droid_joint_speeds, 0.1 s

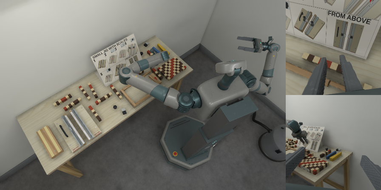R joints -10 46 59 118 -53 82 -27, 403 -456 304, 60 80 -7, 78 -60 -19, 128. L joints 91 44 -96 126 -125 109 122, 598 303 129, 45 46 -77, 70 -71 -1, 30. Torso joints 698. Base. Camera -324 719 1472, 43 -20 -88, -38 -92 2

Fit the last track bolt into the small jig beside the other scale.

[0.01, 0.02, 0.01, 0.00, 0.01, -0.01, 0.02, 0.00, 0.44, -0.64, -0.57, -0.67, 0.39, -0.40, 0.30, 0.77, -0.011, 0.000, 0.000, 0.00]
